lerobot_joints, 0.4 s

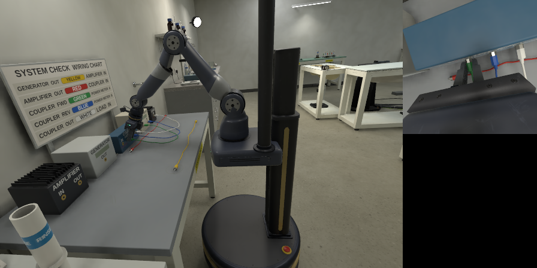R joints 2 44 87 2 23 -3, 625 -13 52, 44 0 -90, 0 -100 0, 14. Torso joints 479. Base. Camera 80 922 444, 15 -91 -38, -99 -11 -10
{"j1.pos": 1.6, "j2.pos": 44.2, "j3.pos": 86.6, "j4.pos": 1.5, "j5.pos": 23.1, "j6.pos": -3.0, "grip.pos": 13, "t1.pos": 479.1, "forward.pos": 0.0, "left.pos": 0.0, "turn_left.pos": 0.0}

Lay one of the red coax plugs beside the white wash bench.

{"j1.pos": 1.6, "j2.pos": 44.1, "j3.pos": 86.8, "j4.pos": 1.5, "j5.pos": 23.2, "j6.pos": -3.0, "grip.pos": 25, "t1.pos": 479.1, "forward.pos": 0.0, "left.pos": 0.0, "turn_left.pos": 0.0}
